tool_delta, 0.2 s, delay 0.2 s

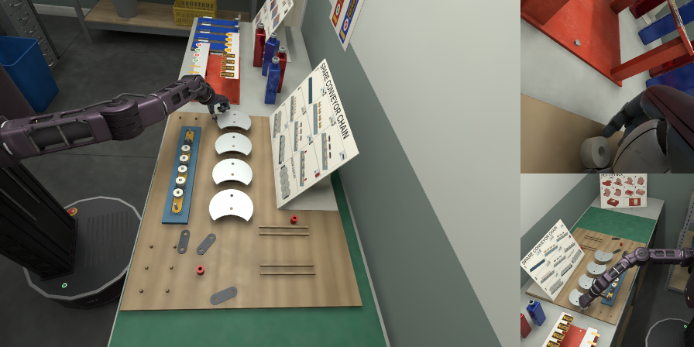R -83 679 799, 23 97 -12, 47 0 88, 23, tips 12 15 104, 12 64 106, 5 36 62, -8 34 56, -18 33 50. Base. Camera 1527, 8 78 61, 99 -11 0

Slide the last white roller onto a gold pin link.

R500500500500500500490t500506500i500490499m500500500r500500500l501500500 B500500500
